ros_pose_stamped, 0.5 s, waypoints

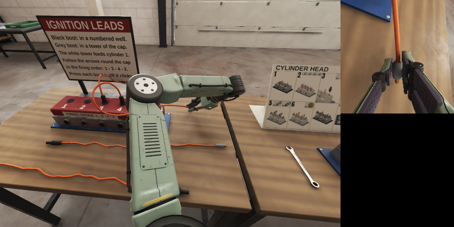R 823 -37 49, 33 60 -73, 88 9 47, 15. Base. Camera 240 9 500, 76 8 -65, 11 -99 0
pose: {position: {x: 0.8232, y: -0.0373, z: 0.0492}, orientation: {x: -0.568, y: -0.737, z: -0.362, w: 0.057}}
gripper: {position: 0.0149}
base: {forward: 0.0000, left: 0.0000, turn_left: 0.000}

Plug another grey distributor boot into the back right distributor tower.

pose: {position: {x: 0.8564, y: -0.1283, z: 0.1858}, orientation: {x: -0.678, y: -0.641, z: -0.314, w: -0.175}}
gripper: {position: 0.0002}
base: {forward: 0.0000, left: -0.0002, turn_left: 0.000}
